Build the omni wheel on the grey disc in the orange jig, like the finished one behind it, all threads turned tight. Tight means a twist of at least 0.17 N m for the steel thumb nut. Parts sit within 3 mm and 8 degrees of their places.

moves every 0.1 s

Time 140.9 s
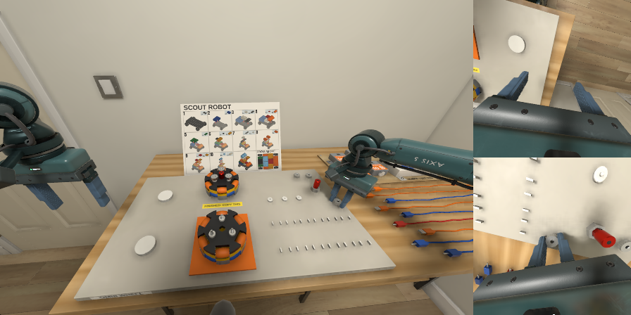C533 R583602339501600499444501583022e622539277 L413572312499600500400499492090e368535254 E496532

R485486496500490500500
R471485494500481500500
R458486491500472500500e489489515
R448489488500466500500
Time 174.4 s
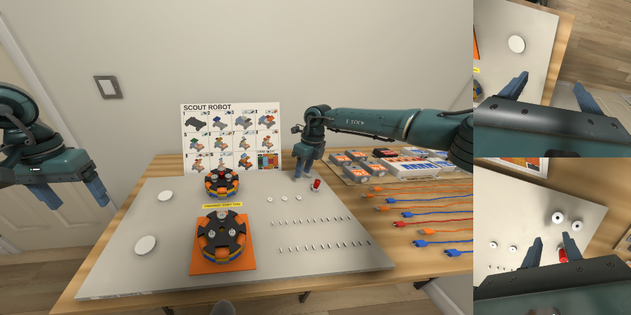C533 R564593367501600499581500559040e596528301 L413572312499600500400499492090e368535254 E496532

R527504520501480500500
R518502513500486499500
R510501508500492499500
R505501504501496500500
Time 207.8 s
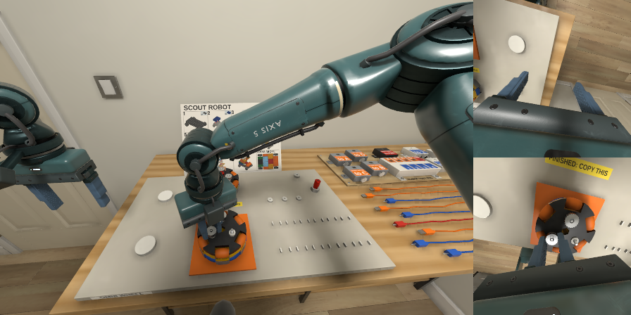C533 R486588306501600500592499540023e554503302 L413572312499600500400499492090e368535254 E496532

R500500500500556499500e488482487
R500500500500557500500
R500500500500551500500
R500500500500542499500
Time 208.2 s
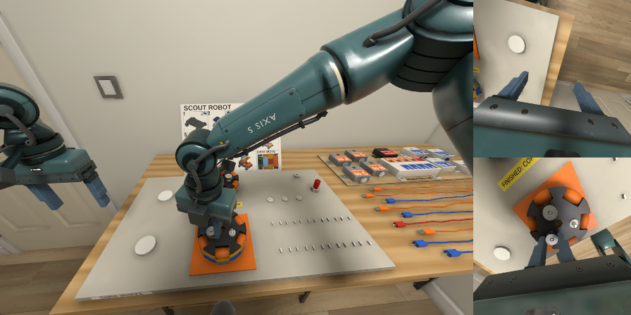C533 R486588306501600500594499465023e549496297 L413572312499600500400499492090e368535254 E496532

R500500500500533499500
R500500500500525500500
R500500500500521500500
R501500500500521500500
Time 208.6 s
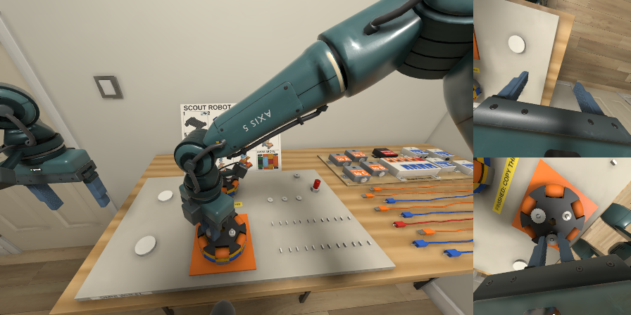C533 R486588306501600500574499433023e546492293 L413572312499600500400499492090e368535254 E496532

R501500500500519500500
R500500500500515499500
R500500500500510499500
R500500499500505500500
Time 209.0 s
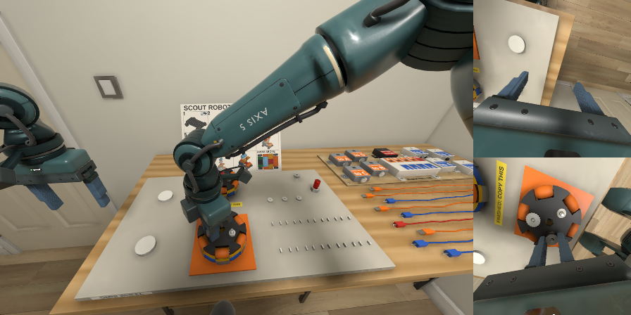C533 R486588306501600500560499420022e544490291 L413572312499600500400499492090e368535254 E496532

hold
hold
R500500500500500500510
hold
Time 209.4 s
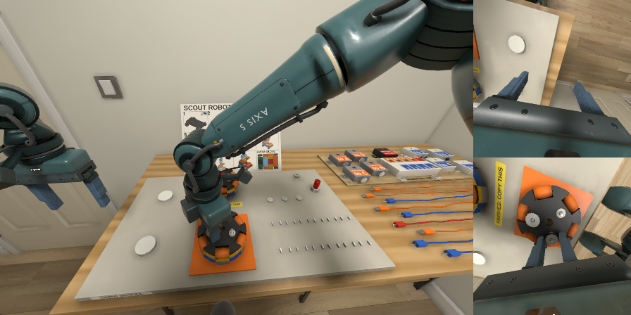C533 R486588306501600500560499420032e544490291 L413572312499600500400499492090e368535254 E496532

R500500500
hold
R500499500
R500494500
R502488502500499500508
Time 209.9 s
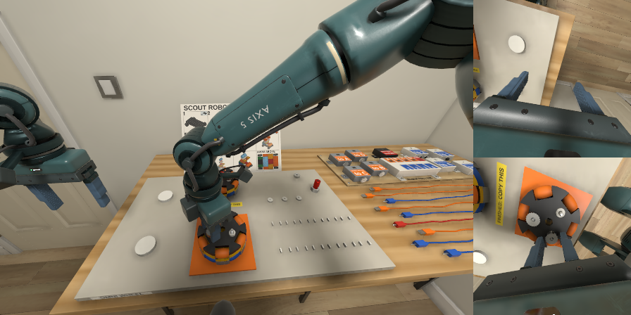C533 R486586306501600500560500420032e545490291 L413572312499600500400499492090e368535254 E496532

R510484510500494500500
R521485519500488500500
R530493528500483500500
R536502533500479500500
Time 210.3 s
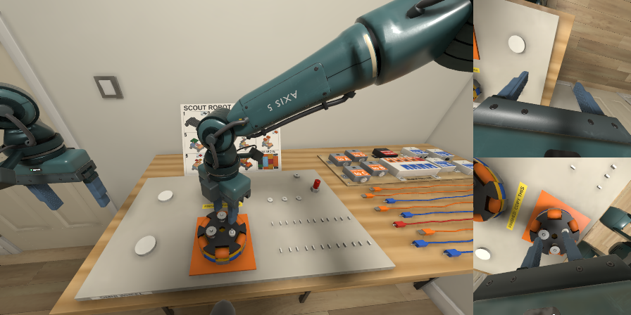C533 R494582313501600500572499430040e555491293 L413572312499600500400499492090e368535254 E496532

R538507535500478500500
R538508535500478500500
R538507535500478500500
R538507535501478500500
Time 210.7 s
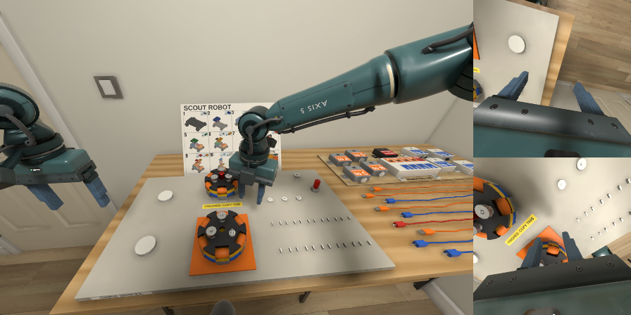C533 R513585330500600500592499462040e571499298 L413572312499600500400499492090e368535254 E496532

R538507535501478500500e531525508
R538507535500478499500e528526507
R538507535500478499500
R537507535500477500500
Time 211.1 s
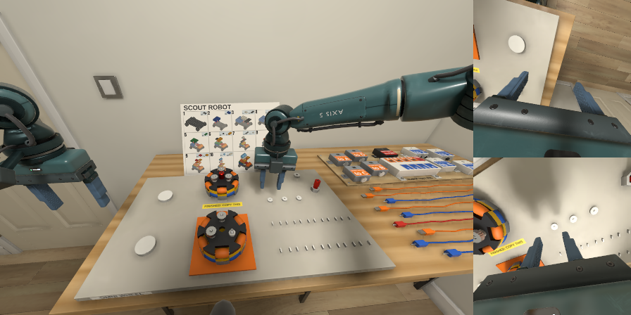C533 R528588343501600499599499490040e583509300 L413572312499600500400499492090e368535254 E496532

R538507534501477500500
R538507534501478500500
R538506535500478500500
R537507535500478500500
